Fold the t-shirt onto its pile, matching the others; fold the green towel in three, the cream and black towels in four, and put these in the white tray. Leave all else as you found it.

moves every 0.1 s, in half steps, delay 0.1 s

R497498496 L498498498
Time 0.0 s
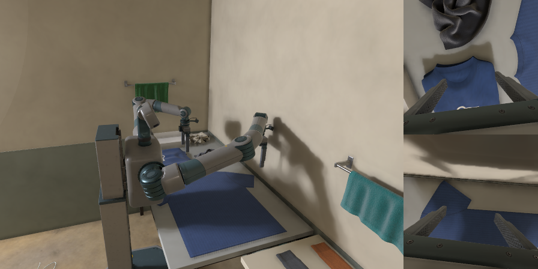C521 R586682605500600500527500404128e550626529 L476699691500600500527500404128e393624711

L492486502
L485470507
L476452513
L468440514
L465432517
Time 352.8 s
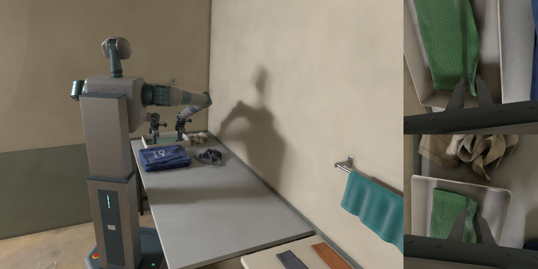C521 R459721774489595529533531411025e507609696 L408721755489595529533531411024e333636727

R510478466471500489503 L510480468471500489503
R507470472476500490500 L507470474476500490500
R504462481480500494500 L504464481482500493500
R501462485487500494500 L502462487487500494500
R500464490491500496500 L500464492e496480511
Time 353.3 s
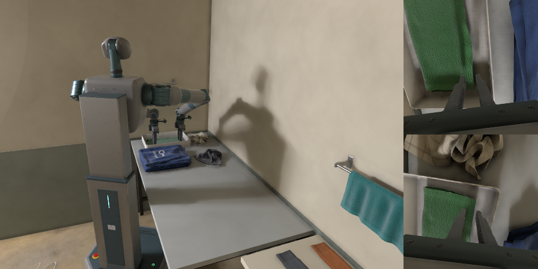C521 R461716769495599513535514407028e504605699 L410716750495599513535514407027e331635728

R499474494 L501474496
R499484496 L500484498498500498500
hold
hold
hold
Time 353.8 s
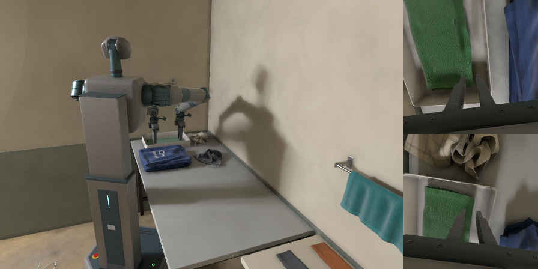C521 R461713769496599510535510407028e504602700 L410712750496599510535510407027e330632729

R498476498500500500503 L498480500500500500503
R498456500500500500504 L496460501500500500504
R498434502 L497440505
R499422504500500500503e508454500 L497428505500500500503
R497418507e505454503 L497418505
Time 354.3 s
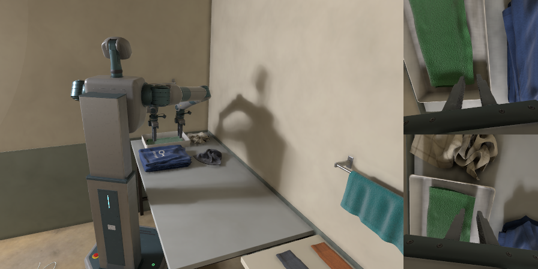C521 R461706769496599510535510407035e505599700 L410706751496599510535510407034e329630731

R496416513500500500503e501454504 L497410505
R506422519e500462502 L493406503502502502500
R522428530502500502503e502472502 L490404502502502502504
R543436545e500478500 L485408499504500501500
R562446555e498490502 L481416497
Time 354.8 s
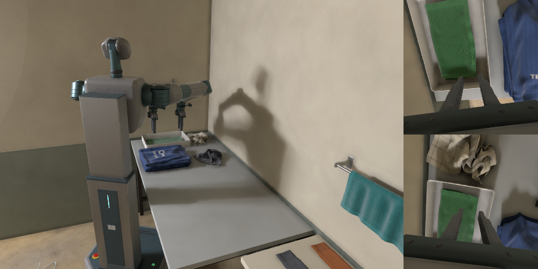C521 R464690774496599511535511407041e507589700 L409687752496599511534512407038e327620735

R570456560502500502500 L481426496502500502500
R572470559502500502504 L480440494502500502500
R570478558 L481448496e489468508
R563486551504500499500 L483460495
R543492533 L487472496
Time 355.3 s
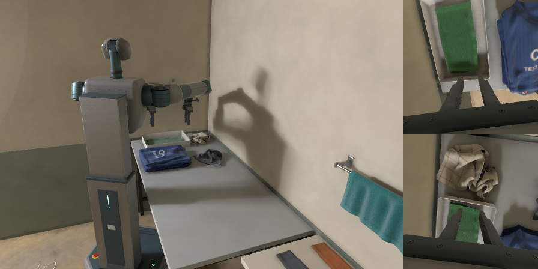C521 R477684785494599511535513407045e507589700 L406676751495599513535513407038e324615737

hold
hold
R502498500
hold
hold
R502512491498502498503
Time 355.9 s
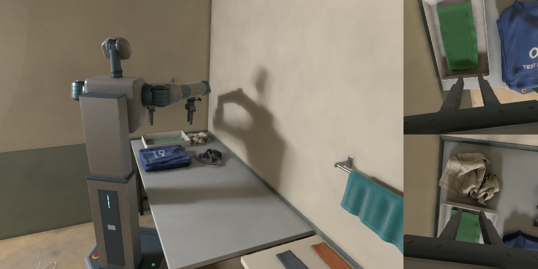C521 R481683789495599513535514407045e505590701 L405673751495599513535514407038e323612737

R505528483493502497508
R509550472491500496500
R512564465489500496505
R513574461487500494500
R513574461487500494503
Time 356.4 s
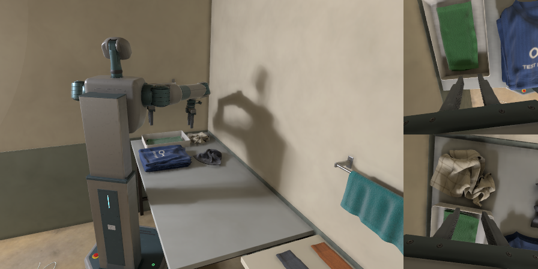C521 R483693784497600507535507406058e504595701 L405673751495599513535514407038e323612737

R511568463487500494500
R510554469489500496500
R506534478
hold
hold
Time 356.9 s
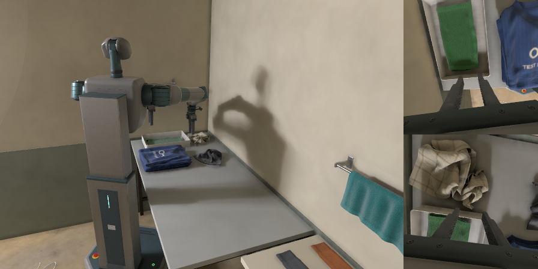C521 R485703779499600500535500406061e502601702 L405673751495599513535514407038e323612737

R499500496
hold
hold
R499508496500500498495
R499520496500500498488
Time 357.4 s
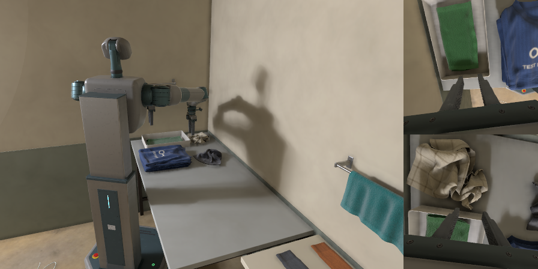C521 R485704779500600500535500406061e502601702 L405673751495599513535514407038e323612737

R499536494
R501546494502500500493
R498558492
R499562494
R499564494
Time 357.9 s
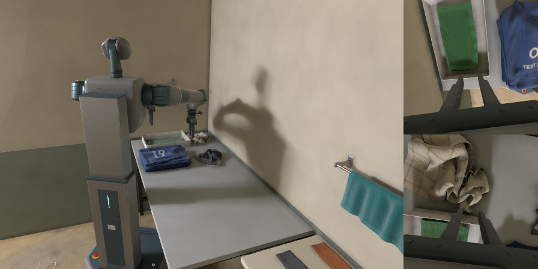C521 R486713778500600500535500406042e500606702 L405673751495599513535514407038e323612737

R499560496
R499552496
R498540498
R497526496
hold
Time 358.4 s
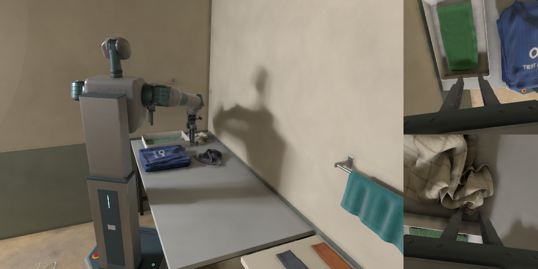C521 R486724778500600500535500406042e494615703 L405673751495599513535514407038e323612737

hold
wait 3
R500498498
R500500498
R499502496
R497504496
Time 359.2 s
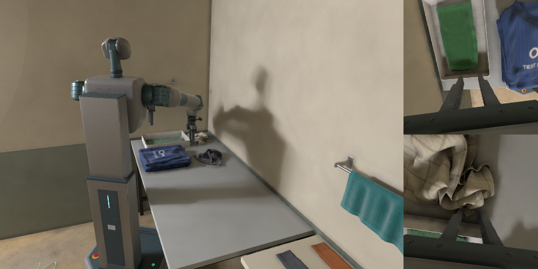C521 R486726778500600500535500406042e493617703 L405673751495599513535514407038e323612737

R497504496
R498504498
hold
R497502496500500500492
hold
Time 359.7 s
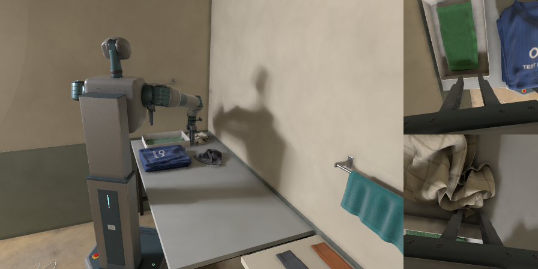C521 R486726778500600500535500406042e493617703 L405673751495599513535514407038e323612737

R499502496500500500493
hold
R501502494498500500492
hold
R501502494498500498491
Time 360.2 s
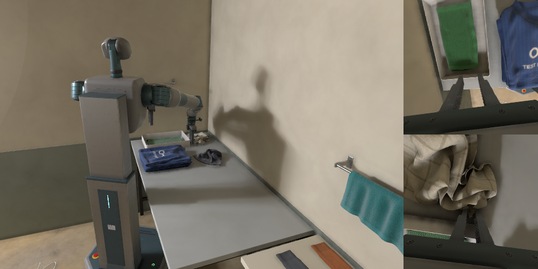C521 R485727778500600501535501406019e492617703 L405673751495599513535514407038e323612737

R501502494500500498491
R501502494500500500495
R501502494500500500495
hold
hold
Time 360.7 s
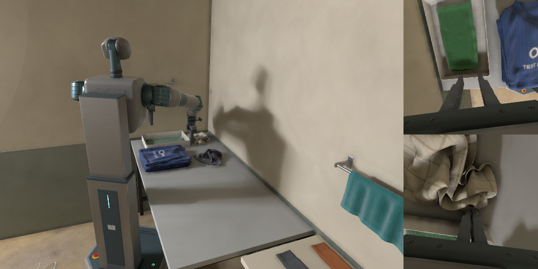C521 R486727778500600501535501406004e492617703 L405673751495599513535514407038e323612737

hold
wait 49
R501482496 L502496498501500496503
R504462497502502500500 L506494497502502489500
R506444499504502499500 L507494497503502485500
R506432499506502499500 L509492496503502483500
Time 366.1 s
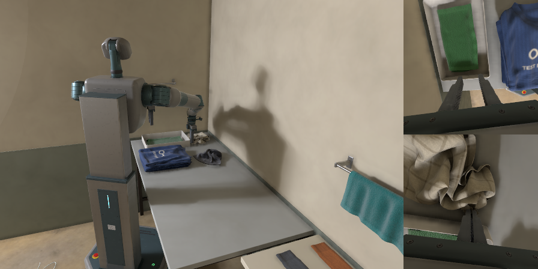C521 R486724778501600501534501406003e494616703 L405673751498599513535513407041e322612737

R506426499506502499500 L511492496503502481500
R506424501506504499500 L511492496502500479500
R506418501506504499500 L513492495502502477503
R506414501506504499500 L514492497502502477500
R504406501510504498500 L513490495501502475500
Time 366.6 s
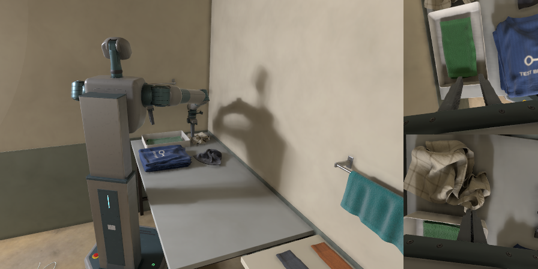C521 R488709779502600505532505406003e503605700 L408672751512598515535510407044e316615736

R504398501514506499500 L515490493501502475500
R504390501518508499500 L517488493499502476500
R504382501520512498500e547426469 L519488492499502476500
R504376499524512499500e550422462 L519486492499502474500
R504370499526514499500e549420456 L519486492499502474504
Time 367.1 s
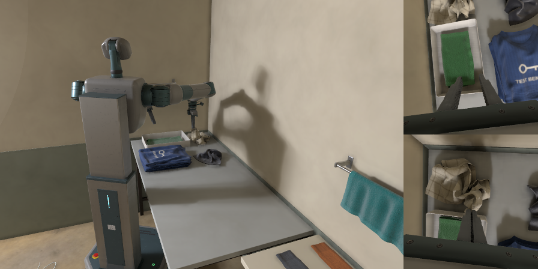C521 R489689780503599516527515405003e513591695 L412670750528595515535504406044e310619734

R506364497528514499500 L520484490499502472500
R505362495528514499500 L520486488499502472500
R505358495528514499500 L522484488499502472500
R505356495528514499500 L522486488496502470500
R505356493529514501500e533442451 L522486490497502472500
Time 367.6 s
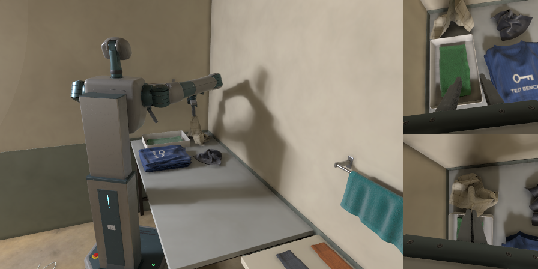C521 R490662780507593535519533408003e524576685 L416667748546588513534497406048e303624731

R505356493529514501500e529442452 L520488490497502472503
R502358491529512503500e526444452 L520486490499502474500
R502362489527510503500 L520490490499502476500
R502368489527508503500 L519488490500502480500
R500372488525508503500 L519488490500502480500
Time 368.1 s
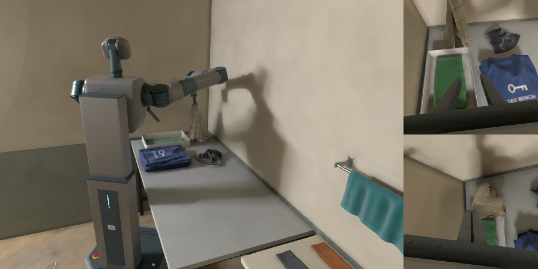C521 R491634778509585552510551415003e530564674 L421665746561579511531489406051e298630726

R500380488523508502500 L517490491499502482500
R499386486523508502500 L517492491499502482503
R499392486521508502500 L515490493499502484500
R497398486521506502500e508472470 L513492493499502484500
R499408486519506503500 L513492493499500486500
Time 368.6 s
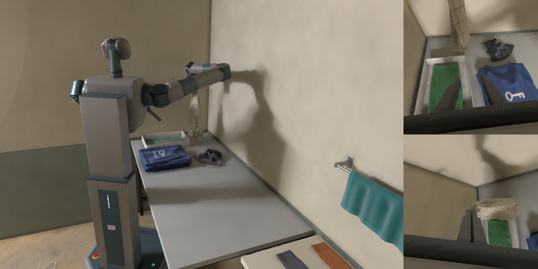C521 R492611776511576564505564424003e535558665 L424663745570571510528485405054e296634724

R500414488517506503500 L511494494500500488500
R498420488515504503500 L511494494500500488500
R498424488515504501500 L509494494500500488503
R498430488515504501500 L509494494500500490500
R498434488513504502500 L507494495500502490500
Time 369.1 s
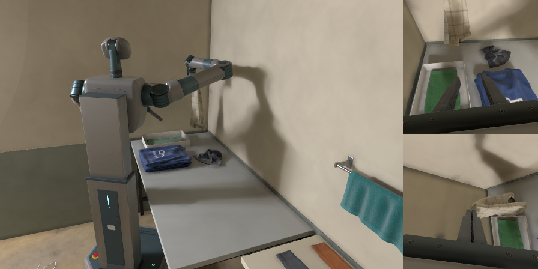C521 R492594774512568572501573431003e536553659 L427662744576565509527482405057e295637721

R498454490 L505496495
R499472494
hold
R498494498502500500500
hold
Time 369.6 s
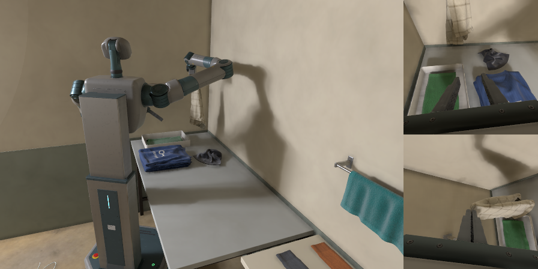C521 R492587773513565575499575434003e537552657 L428662744578562508525481405057e294639720

hold
hold
hold
hold
hold
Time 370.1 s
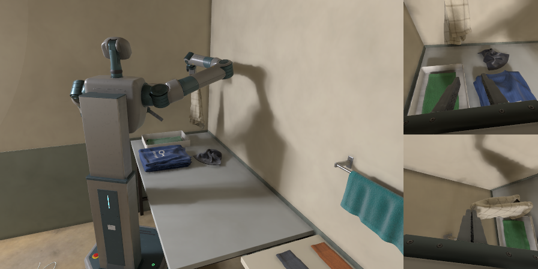C521 R492587773513565575499576435003e537552657 L428662744578562508525481405057e294639720

hold
hold
hold
hold
hold
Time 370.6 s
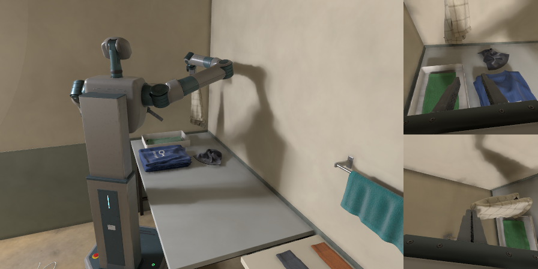C521 R492587773513565575499576435003e537552657 L428662744578562508525481405057e294639720

hold
hold
hold
hold
hold
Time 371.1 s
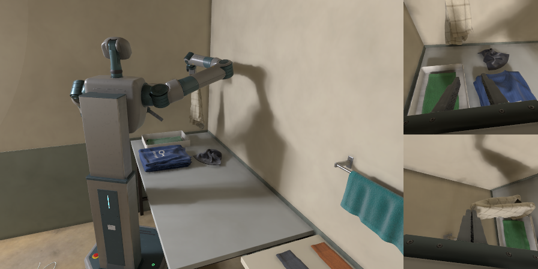C521 R492587773513565575499576435003e537552657 L428662744578562508525481405057e294639720

hold
hold
hold
hold
hold
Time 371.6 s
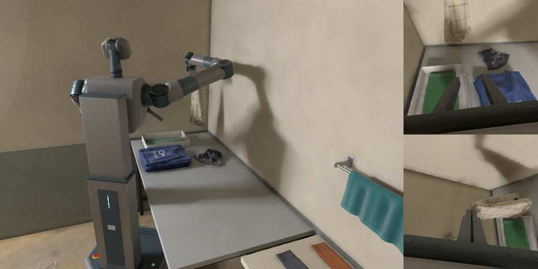C521 R492587773513565575499576435003e537552657 L428662744578562508525481405057e294639720

hold
hold
hold
hold
hold
